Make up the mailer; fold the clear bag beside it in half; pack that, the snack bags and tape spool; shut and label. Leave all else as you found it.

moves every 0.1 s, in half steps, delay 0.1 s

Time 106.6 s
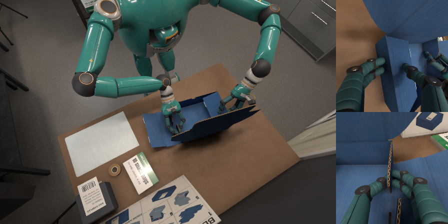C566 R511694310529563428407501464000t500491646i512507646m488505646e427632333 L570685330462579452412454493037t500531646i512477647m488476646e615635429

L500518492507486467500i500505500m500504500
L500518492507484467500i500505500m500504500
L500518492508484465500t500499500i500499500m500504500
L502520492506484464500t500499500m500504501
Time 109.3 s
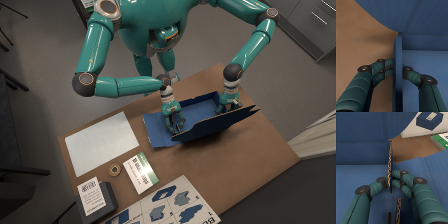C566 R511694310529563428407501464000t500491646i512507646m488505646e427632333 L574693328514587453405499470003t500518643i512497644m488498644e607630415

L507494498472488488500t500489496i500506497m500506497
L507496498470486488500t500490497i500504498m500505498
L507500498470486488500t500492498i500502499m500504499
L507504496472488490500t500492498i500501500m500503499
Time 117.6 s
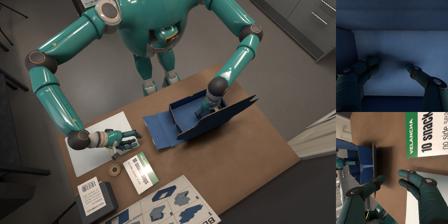C566 R465684296568571518439569461027t500477645i512521646m488522647e389623348 L550697333503600495408501461060t500539645i512462646m488462647e589635397

hold
R515524504505496491500 L501524502
R532546511509494484500 L501530502
R543542516506494485500
R545516516503496488500
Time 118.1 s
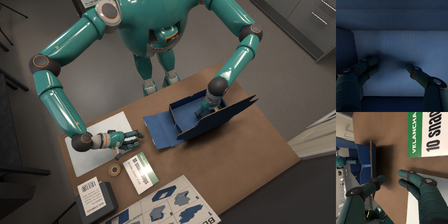C566 R468689298572566522444573462027t500477645i512521646m488522647e391627346 L550697333503600495408501461060t500539645i512462646m488461646e589635397

R543486518505498491500 L503530503t500501501
R538464514502498492500
R539452510498500493500 Lt500502501m500499503
R539456509495500495500
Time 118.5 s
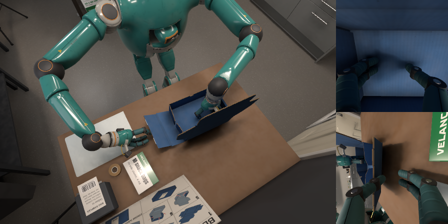C566 R477687302576560525451578462027t500477645i512521646m488522647e393629345 L550697333503600495408500461060t500538645i512462646m488461646e589635397

R526474505
hold
hold
Lt500502500
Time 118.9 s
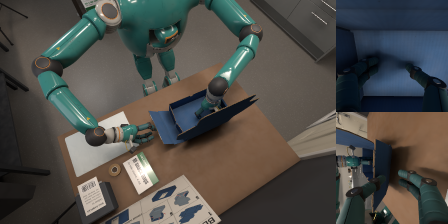C566 R483680303578559523452579460027t500477645i512521646m488522647e393627345 L550697333503600495408500461060t500539646i512462646m488462646e589635397

hold
Lm500499503
R501502496 Lt500502500
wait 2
R523490500496500499500t500495500i500505500m500504500
R544476506491500495500t500489500i500512500m500511500 Lm500498503
R553474510489500495500t500487500
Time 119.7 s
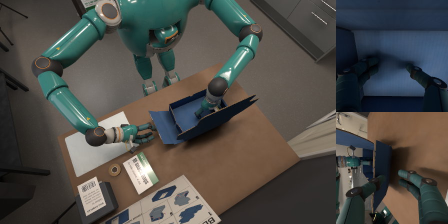C566 R484680303578559522453578459029t500477645i512522646m488523647e393627345 L550697333503600495408501461060t500539645i512462646m488462646e589635397

R555482511491500495500t500489500e515490492
R559492510491500495500t500492500
R559502510491500495500 Lt500502501
R556516513493500496500
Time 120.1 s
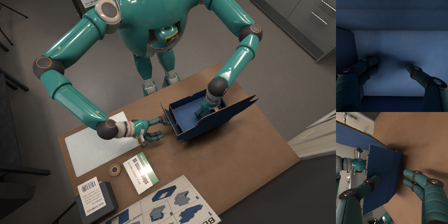C566 R496675306580557518456576453052t500464645i512533646m488533647e396625343 L550697333503600495408501461060t500539645i512462646m488462646e589635397

R557522518495500496500t500499500
R557528520t500501501
R551524520 Lm500498503
R532516513t500503501
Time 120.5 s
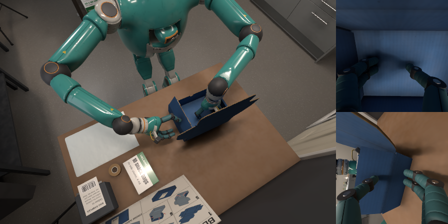C566 R508679309581556516458575450054t500462645i512533646m488533647e401629340 L550697333503600495408501461060t500539646i512462646m488462647e589635397

Rt500502500 Lt500503500
hold
Rt500501500
R502506499499502504500t500504500i500496501m500496500
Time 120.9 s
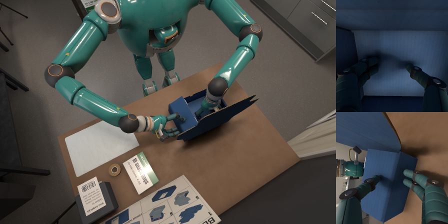C566 R512680311581556516458576450051t500465646i512533646m488533647e403630340 L550697333503600495408501461060t500539646i512462646m488462647e589635397

R505510505490506514500t500505500m500495500
R506516510484510522500t500505500i500495500m500495500
R506518508480512528500t500506500i500495500m500495500e520434495
R507520504479514530500t500506500i500494500m500495500e535428493 Lm500497502
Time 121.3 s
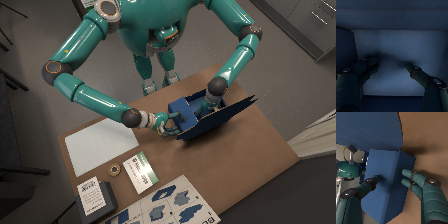C566 R513682312577563509450569447046t500466646i512530647m488529647e404625339 L550697333503600495408501461061t500540645i512462646m488462647e588635397

R506518500481514530500t500501500i500495500m500495500e541428495
R507518496481514530500i500495500m500495500e552432493 Lt500501500
R506520493481514530500i500495500m500495500e559444495
R508520492481516530500i500495500m500495500e559456495
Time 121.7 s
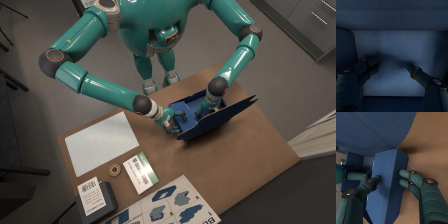C566 R514685313562578492432549445039t500468646i512524647m488523647e413610338 L550697333503600495408501461060t500540645i512462646m488462646e588635397

R506518491482516528500i500495500m500495500e563464496
R506518491482516528500i500495500m500495500e561478496 Lm500497503
R506516491482516528500i500495500m500495500e561486496 Lt500501501
R505520491481518530500i500499500m500499500e565490497
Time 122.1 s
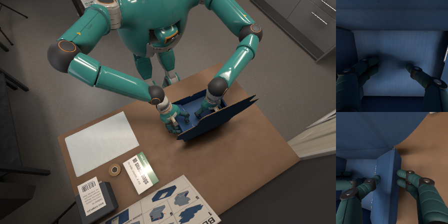C566 R515688312544586474419526448035t500466646i512518647m488518647e425602337 L550697333503600495408501461060t500539645i512462646m488462646e588635397

R502524486480518528500t500516496i500491496m500491496e569496498
R498532483482516522500t500529490i500481492m500482492e563506498
R498522485488510513500t500536484i500476487m500475487e534506499
R496512491t500527488i500480490m500480490e513504499 Lt500501500
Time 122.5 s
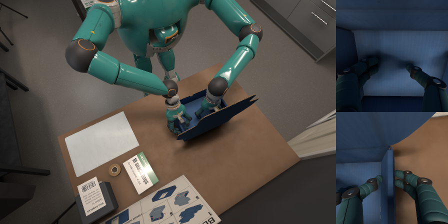C566 R515692310524588458410503456018t500476644i512511644m488511644e439601337 L550697333503600495408501461060t500539646i512462646m488462647e588635397

R495512488t500528488i500478490m500478490e504504499
Rt500528488e501506498
R493512488
R493512488 Lm500496502
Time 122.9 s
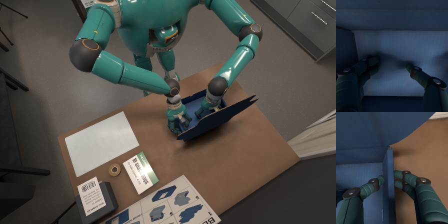C566 R515692310522587456410501457016t500477643i512509644m488509644e440601337 L550697333503600495408501460060t500540646i512462646m488462647e588635397

R491512487
R491512487
R489512487
hold
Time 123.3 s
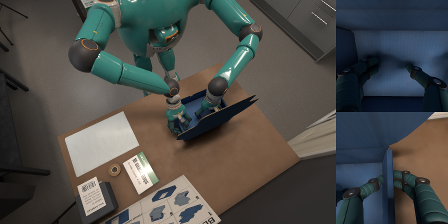C566 R515692309522587456410501457016t500476643i512509644m488509644e439601337 L550697333503600495408501461060t500540646i512462646m488462646e588635397

R488512484
Lt500500499
R488512484t500531486m500481490
R486512484
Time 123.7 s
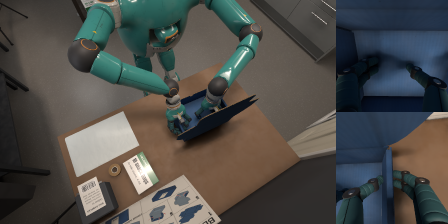C566 R514692309523587457410502457016t500475643i512508644m488508644e439601337 L550697333503600495408501460061t500540646i512462646m488462646e588635397

Lt500499500m500495503
hold
Lt500499501m500493503
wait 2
R489512489 Lm500492503
R491512489 Lt500499500
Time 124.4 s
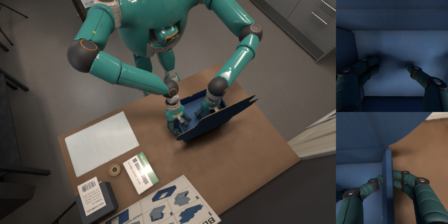C566 R514692309523587456410502457015t500475643i512508644m488508644e438601337 L550697333503600495408500461060t500539646i512462646m488463646e588635397

R492512490
R494512490 Lm500492503
hold
R496512493 Lm500491503
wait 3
Lm500491503
hold
hold
Lm500490503
hold
hold
R496508491502498499500 Lt500501500
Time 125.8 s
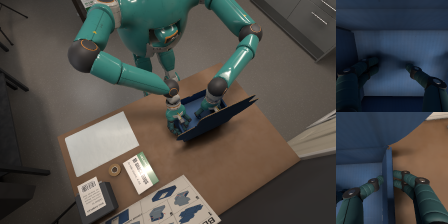C566 R514692309522587456410501457015t500476643i512508644m488508644e439601337 L550697333503600495408501461059t500539645i512462646m488463646e588635397

R494504490504496495500
R496500493504496493500
R496498493506494493500t500528487i500480489m500481490 Lm500489503
R498496493507492489500t500528487i500478488m500479489
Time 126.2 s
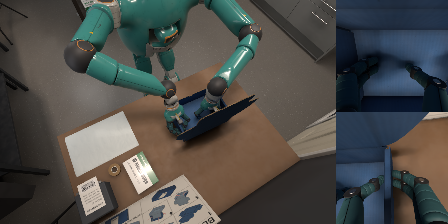C566 R514692309526587458411505455010t500479643i512506644m488506644e436601336 L550697332503600495408501461059t500539645i512462646m488462646e588635397

R499494496508492486500t500521491i500481490m500481491
R499494496506492485500t500522490i500480490
R501494496507490483500t500525488i500480489m500481490
R501494496509490484500t500527486i500479489m500480489
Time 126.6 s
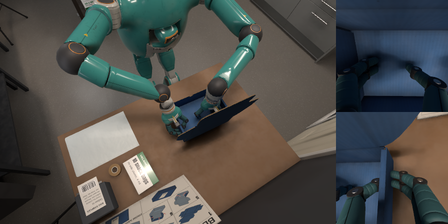C566 R513692308536586464414515451004t500482643i512503643m488503644e429603336 L549697332503600495408501461059t500539645i512462646m488462646e588635397

R503492497508492486500t500525488i500481490m500482491
R503494497505494491500t500522490i500484492m500484493 Lt500502501
Rt500525487i500482490m500482491
R502496499t500529484i500479488m500480488
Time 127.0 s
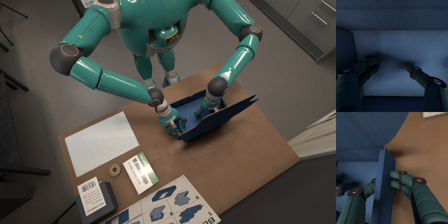C566 R513691308545584471419525447004t500482644i512503644m488503644e424604337 L549697332503600495408501460059t500538645i512462646m488462647e588635397

R502496499501500498500
Lt500503500
Ri500480488
R502496501499500498500t500526486i500482490m500482490 Lt500504500
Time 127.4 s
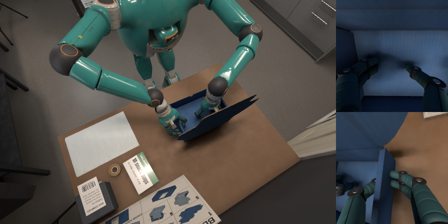C566 R513691308546584471419525446004t500482644i512503644m488503644e424604337 L549696332502600495408500460059t500538645i512462646m488461647e589635397

R502498499489508501500t500521490i500486493m500486493
R503500497480516505500t500515494i500490496m500491496e513500497 Lt500504501
R502500494476520504500t500512495i500492496m500493497 Lm500490502
R502500492474520503500t500510496i500494497m500494498
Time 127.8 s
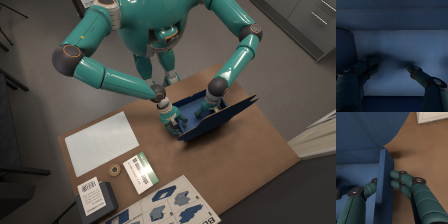C566 R513691308541581459415517450004t500482644i512503645m488503644e426605336 L550697332503600495408501460061t500540646i512462646m488462647e588635397

R500500492474522505500t500508497i500495498m500495498
R498500491474522505500t500508497i500497498m500496498
R497504489472522505500t500507497i500499499m500496498 Lt500501500
R497510489472520505500t500507498m500497499
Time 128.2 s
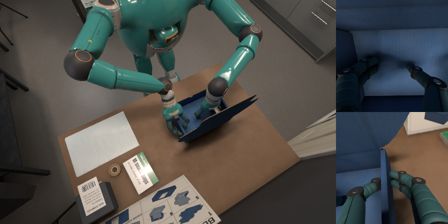C566 R514691307531573438408506461005t500480645i512502644m488504645e433608335 L550697332503600495408501461062t500541646i512462646m488462647e588635397

R496520491479514502500t500507498i500501501 Lt500497499i500503500m500500501
R494528490487508501500t500506498m500498500e519524497 Lt500492499i500506500m500505500
R492534492494504500500m500498499e513520497 Lt500487498i500509499m500509499
R491536494i500499499 Li500506499m500508500
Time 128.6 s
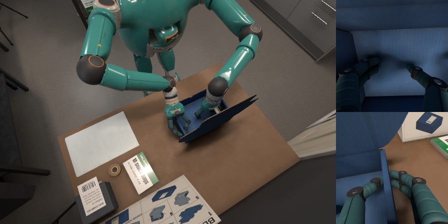C566 R515692306526563427405501468006t500480644i512503645m488504645e440613334 L550697332503600495408501461058t500540645i512466646m488463646e588635397

R489538495 Lt500492500i500501500m500505501
R489544495t500506499i500498499m500496499 Lt500498500i500497500m500503501
Lt500501501i500496501m500502502
Lt500502501i500496501m500501502
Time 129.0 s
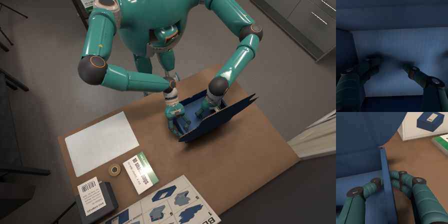C566 R515694306526564428405502468006t500481644i512503644m488505645e441614334 L550697332502600494408500461050t500533645i512468646m488464645e589635398

Rt500506498i500497499m500495498 Lt500503501i500496501m500500502
R488538492
R489536493t500505499i500498500m500496499 Lt500504501i500496501
R491530495t500501500i500499500m500499500 Lm500499502
R493522496t500499500i500501500m500501500 Lt500505501i500495501
R497516497t500498500i500502500m500502500
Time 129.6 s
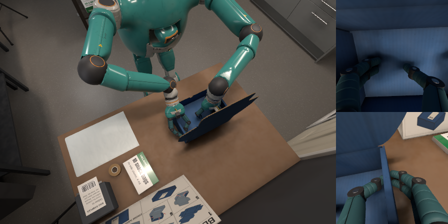C566 R515694306526565428405502468006t500481645i512503645m488505646e441614334 L550697332502600494408500461050t500533645i512468646m488464645e589635398

R498508499t500497500i500504500m500504500
R502502501t500496500i500505500m500505500
R502498501t500488500i500520501m500519500
R500498500t500481500i500527501m500526500
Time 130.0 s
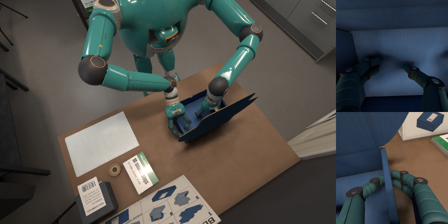C566 R515693306525564427405501468015t500477645i512508645m488510646e441613334 L550697332502600494408500461050t500533645i512467646m488463645e589635398

R500500500t500486500i500524501
Rt500494500m500513500
Rt500501500 L501522504
L501484504
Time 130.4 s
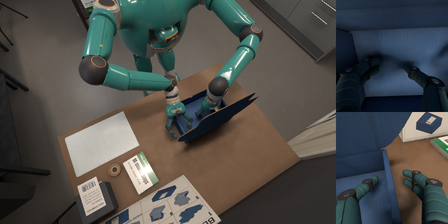C566 R515692307525563426405501468054t500461645i512532646m488533646e442613334 L550697332502600494408500461051t500533645i512467646m488464645e589635398

R498496499 L503438505
R496460505e490466506 L503398505495498503500t500503500i500497500m500499501
R493428511e481448509 L501394513494500507500
R488416513502498501500e466442511 L504414524485502517500
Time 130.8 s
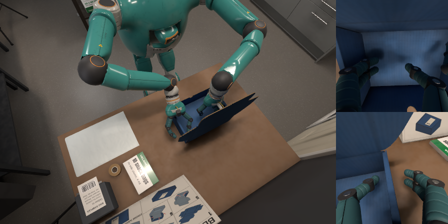C566 R515689307525563426405501468054t500463645i512534646m488534646e441610334 L550685333501600494408499460058t500538646i512463647m488462647e591629399

R481424518506494502500 L505440535479502523500
R466436520513490499500 L507448537476500527500
R447460527521484499500 L504462538476502529500
R438466529525480501500 L503460536474502528500
